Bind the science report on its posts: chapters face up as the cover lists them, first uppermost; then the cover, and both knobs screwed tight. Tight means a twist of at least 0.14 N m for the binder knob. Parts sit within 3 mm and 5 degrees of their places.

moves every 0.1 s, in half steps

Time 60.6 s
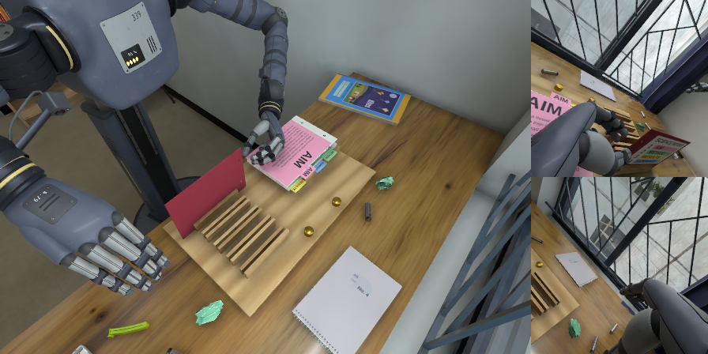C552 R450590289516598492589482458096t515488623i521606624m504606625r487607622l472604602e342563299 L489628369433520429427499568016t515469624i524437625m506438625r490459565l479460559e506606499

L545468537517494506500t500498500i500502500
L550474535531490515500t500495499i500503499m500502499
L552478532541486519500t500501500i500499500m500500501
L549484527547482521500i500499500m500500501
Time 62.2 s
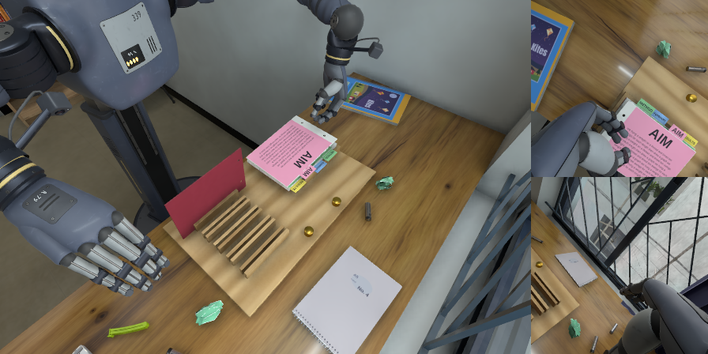C552 R450590289516598492589482458096t515488623i521606624m504606625r487607622l472604602e342563299 L533624398437562453444422473012t515467624i524439625m506439626r490459565l479460559e520575490

L524534513523492509500
L509538506
L502528502
hold
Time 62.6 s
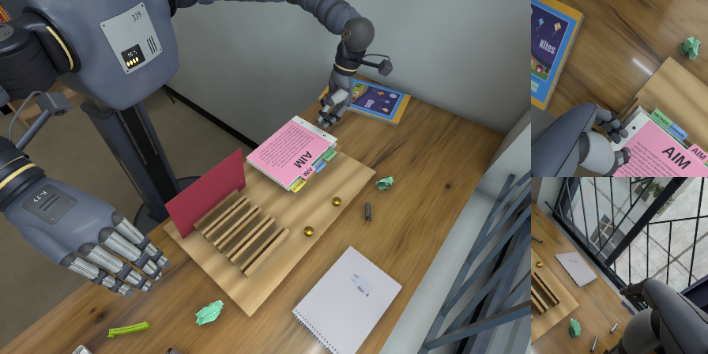C552 R450590289516598492589482458096t515488623i521606624m504606625r487607622l472604602e342563299 L536631400436563457449422463012t515467624i524439625m506439626r490459565l479460559e521577486

hold
hold
L493504492
L487510487
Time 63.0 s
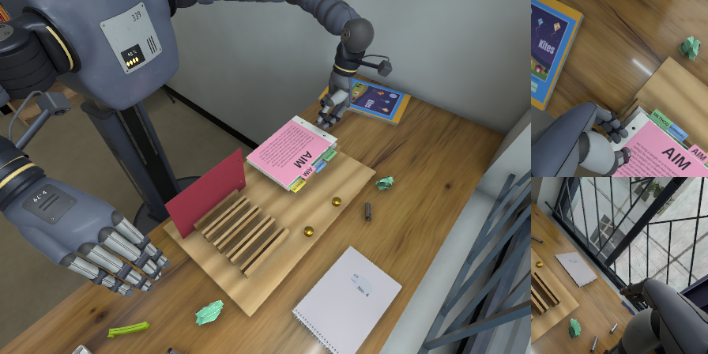C552 R450590289516598492589482458096t515488623i521606624m504606625r487607622l472604602e342563299 L536631400436563456449423463012t515467624i524439625m506439626r490459565l479460559e521577486

L485512486
L488512489
L493512494
L498510500
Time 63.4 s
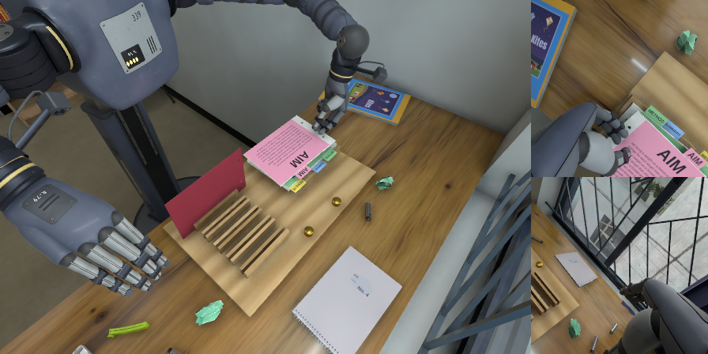C552 R450590289516598492589482458096t515488623i521606624m504606625r487607622l472604602e342563299 L533634397436563456448423463011t515467624i524439625m506442625r490459565l479460559e521578484

L502508502m500497500
L502506502500498500500
hold
L503500503500498500500m501497501
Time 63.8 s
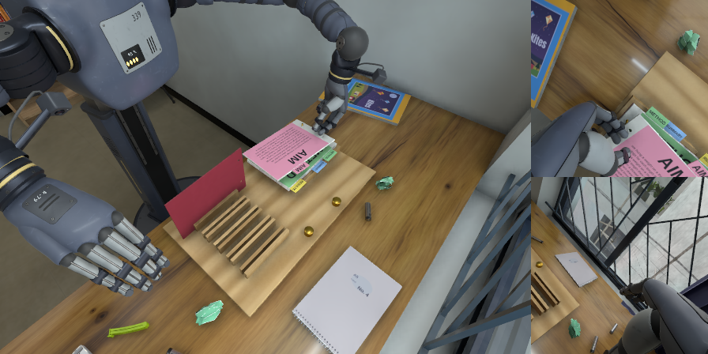C552 R450590289516598492589482458096t515488623i521606624m504606625r487607622l472604602e342563299 L534635397437563456449423463011t515467624i524440625m506441624r490459565l479460559e521579485

L505492505
L503486505i500499501m500497502
L502488502m500499500
Lm500501500
